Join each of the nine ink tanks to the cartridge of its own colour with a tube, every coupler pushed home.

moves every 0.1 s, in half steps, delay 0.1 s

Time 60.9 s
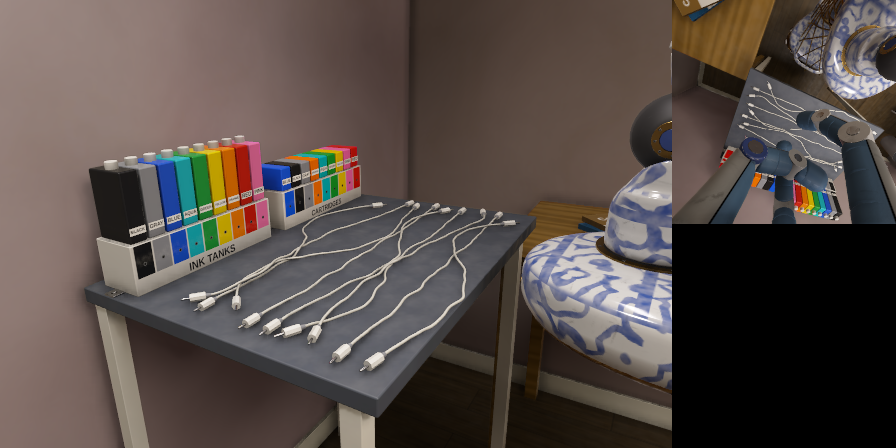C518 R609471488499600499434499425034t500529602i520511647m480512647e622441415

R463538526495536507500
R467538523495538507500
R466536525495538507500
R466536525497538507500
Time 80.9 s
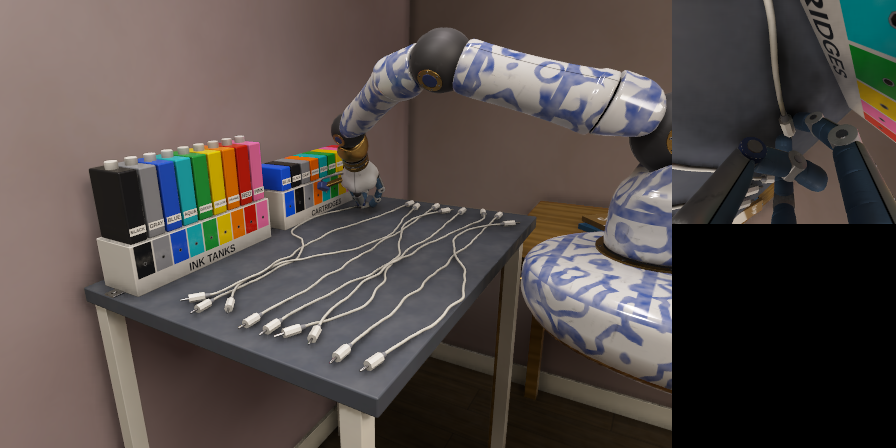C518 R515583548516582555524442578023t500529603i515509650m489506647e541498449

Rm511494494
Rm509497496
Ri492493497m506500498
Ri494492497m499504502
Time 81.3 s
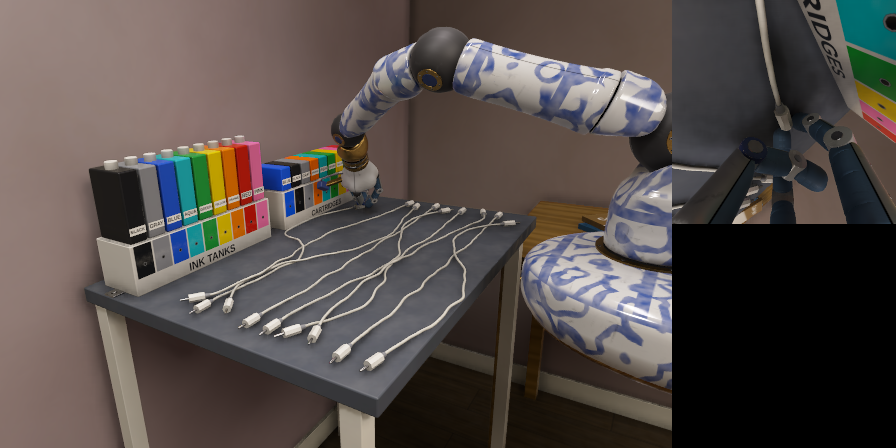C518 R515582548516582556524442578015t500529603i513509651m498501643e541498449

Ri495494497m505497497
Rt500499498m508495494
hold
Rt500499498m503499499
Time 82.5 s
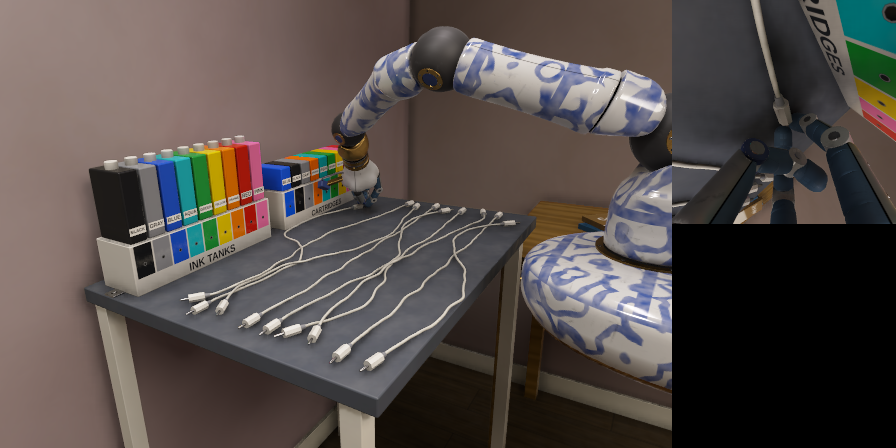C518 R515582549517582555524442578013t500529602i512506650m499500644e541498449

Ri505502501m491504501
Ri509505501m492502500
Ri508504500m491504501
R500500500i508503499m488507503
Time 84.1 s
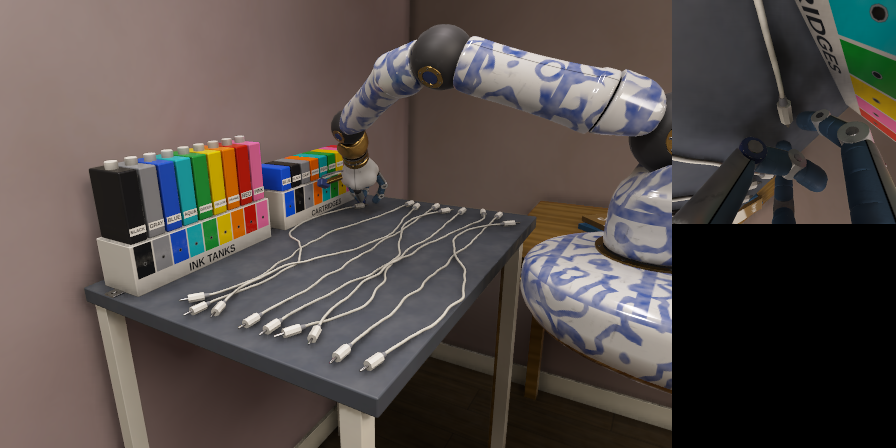C518 R515578548517582555524443578033t500528602i519512647m480511647e542496449

R500440500
R500446500
R500456500
R500476500
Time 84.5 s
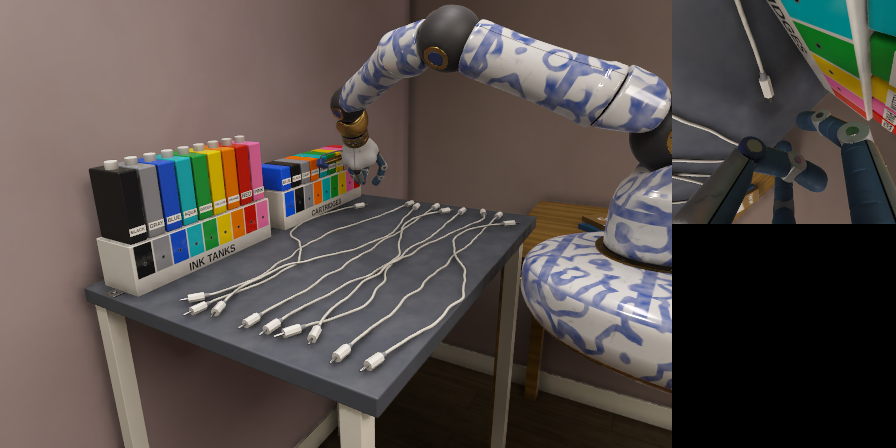C518 R515567548517582555524443578033t500528602i519512647m480511647e544490447

hold
hold
R492522499500494500500
R484544498500488500500
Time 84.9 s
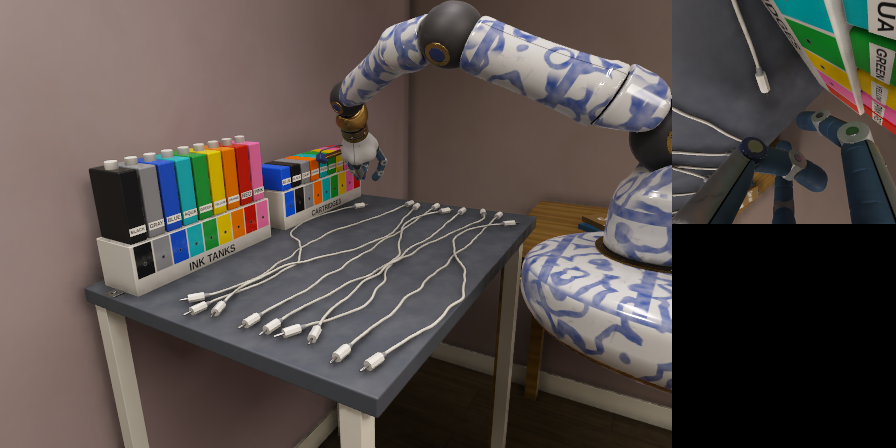C518 R515568548516582555523443579033t500529602i519512647m480511647e544490447

R480560496500488500500
R483566495500490500500
R490556498500494500500
R496540500
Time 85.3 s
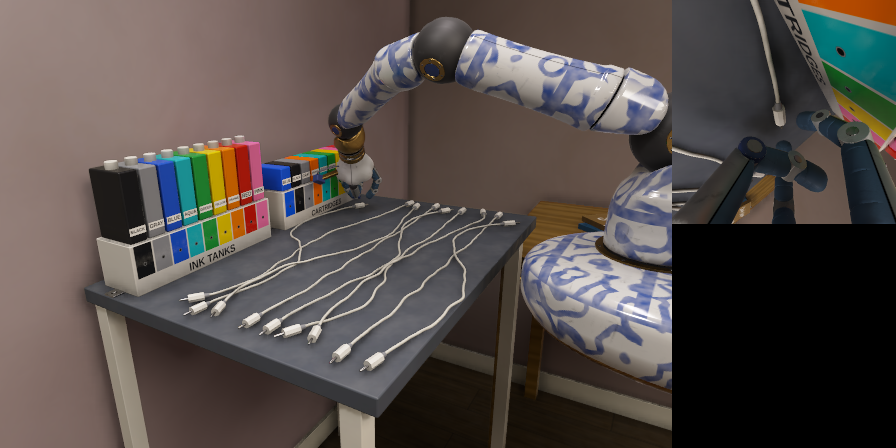C518 R511579548513582556517443580033t500528602i519512647m480511647e542495448

R500520500
R501506498
hold
hold
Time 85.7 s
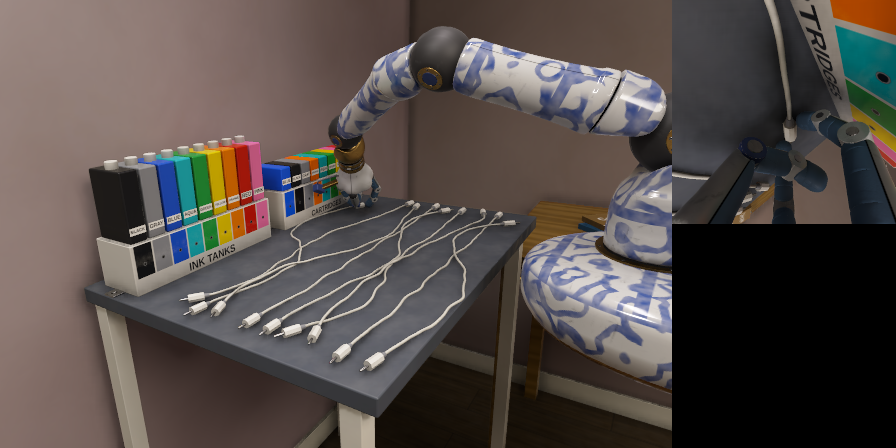C518 R511583548512582556517443580033t500529602i519512647m480511647e541498449

hold
hold
Ri493495501m510495499
hold
Ri492495500m510495498
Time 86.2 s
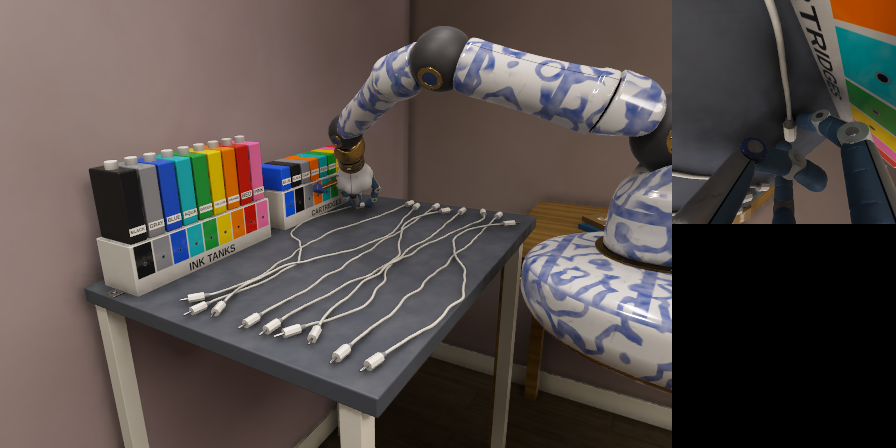C518 R511583548512582556517443580031t500528602i518511647m482510647e541498449

Ri491494498m510494497
Ri490492497m511494497
Ri490493497m511495496
Rm512495495
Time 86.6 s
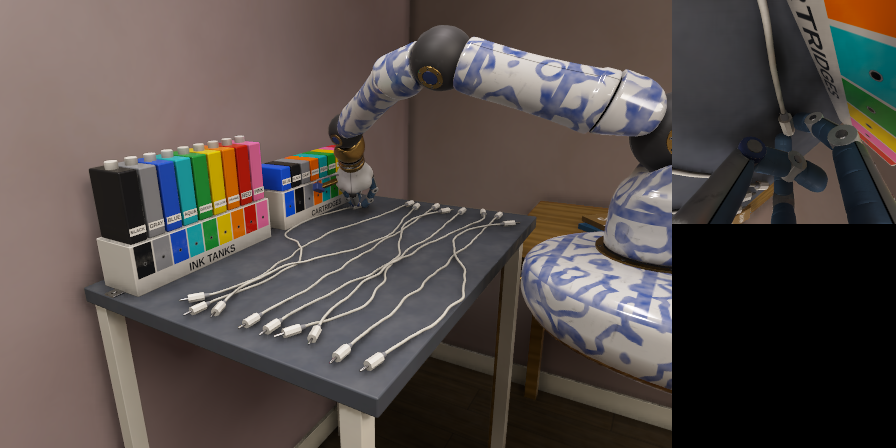C518 R511583548512582556517442580022t500529602i515509650m490505647e541498449

R500506500m511496495
Ri490493496
Rm508498496
hold
Rm508499497
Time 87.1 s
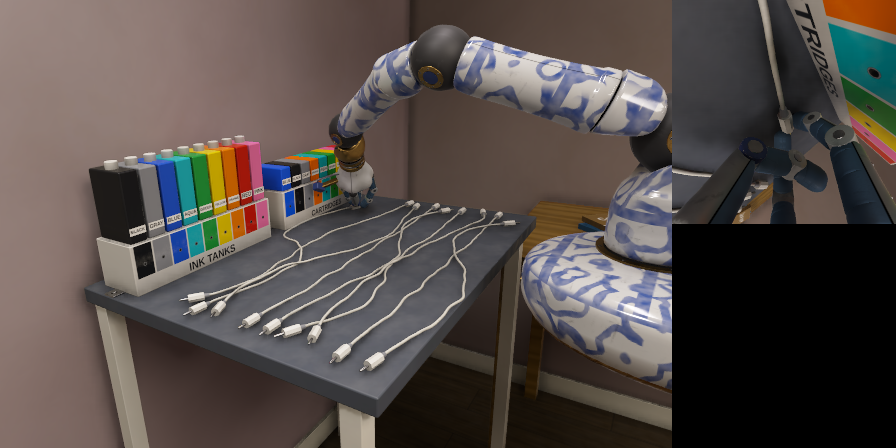C518 R511582548512582557517442580020t500528602i515508650m492503646e541498449

R501506498498498499500
R503504493498486499500
R507502488498472499500
R509502484498466499500
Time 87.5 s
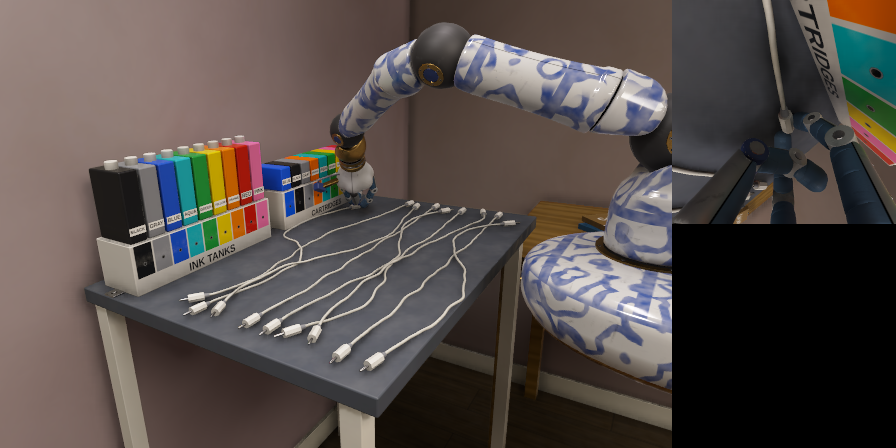C518 R511582547508582557512442581020t500529602i515509651m492503646e542493448

R509502482498466499500
R508502482500466500500
R508502482500466500500
R505502489498478499500
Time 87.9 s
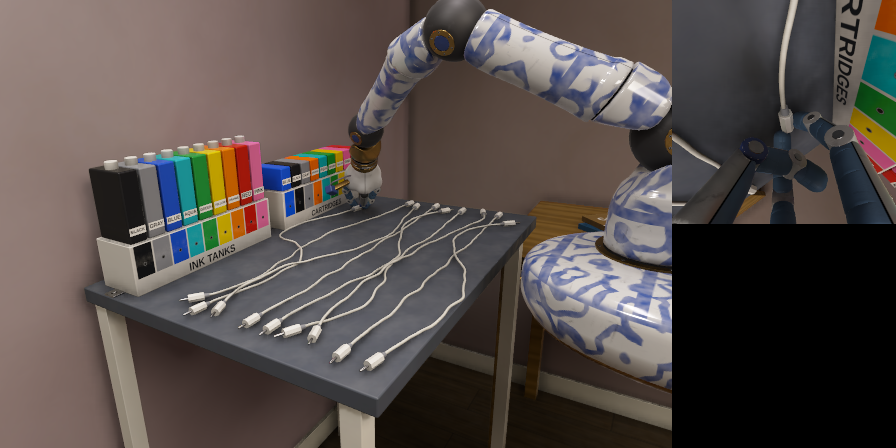C518 R512582544495582558494442581020t500529602i515508651m492502646e546486448

hold
R501502498
Rt500500498
Rt500499498i502501500m493504500
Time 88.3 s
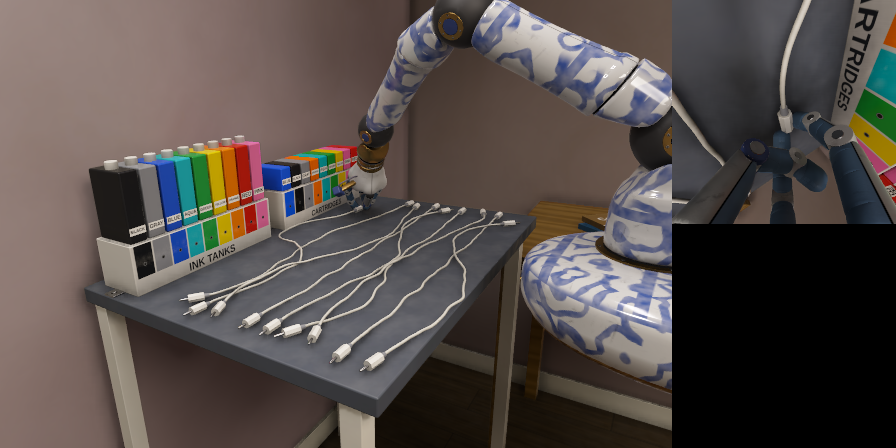C518 R513582543490582556486443581019t500528602i515508651m492502646e549482450

Ri504502500
R500502500i505502501m493504500
Ri506502501m493504499
Rt500501501i504500501m492505500
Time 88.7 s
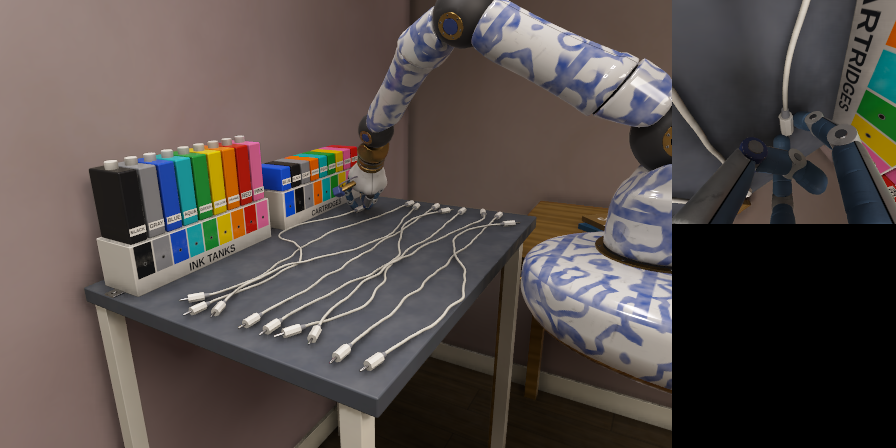C518 R513583542490582556486443581026t500527600i518510651m485506646e549482450

Ri502499500m494503500
Rt500501502i498496500m497502501
Ri495495499
Ri493494499
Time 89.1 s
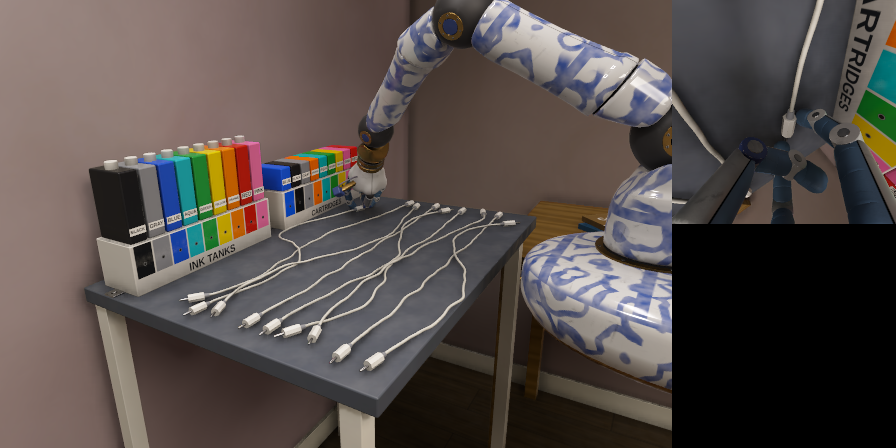C518 R513582542490582556486443581033t500529602i520510651m479509646e549482450

Ri491493498
Ri491493497
Ri492494496
Ri496495496
